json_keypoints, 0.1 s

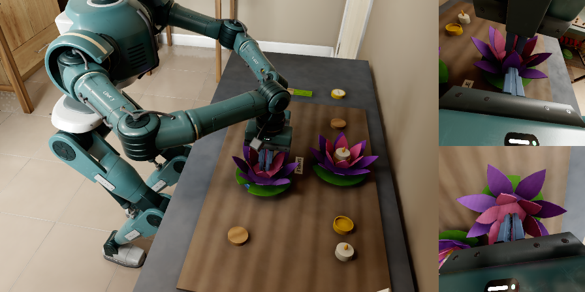R 536 -252 814, -1 0 -100, -100 0 1, 5. L 529 -201 815, 2 -86 -50, -100 -2 0, 0. Base. Camera 581 -957 1472, -17 74 -65, 97 22 -1
{"right": {"points": [537.6, -251.9, 934.3, 548.5, -252.4, 814.2, 523.3, -252.5, 814.5]}, "left": {"points": [526.6, -97.2, 875.6, 519.1, -201.2, 815.3, 539.1, -200.7, 815.3]}, "base": [0.0, 0.0, 0.000]}

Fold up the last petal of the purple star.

{"right": {"points": [537.4, -251.8, 934.6, 545.9, -252.3, 814.5, 525.9, -252.4, 814.7]}, "left": {"points": [523.5, -74.5, 876.6, 516.1, -178.5, 816.3, 536.1, -178.0, 816.4]}, "base": [0.1, -0.1, 0.000]}
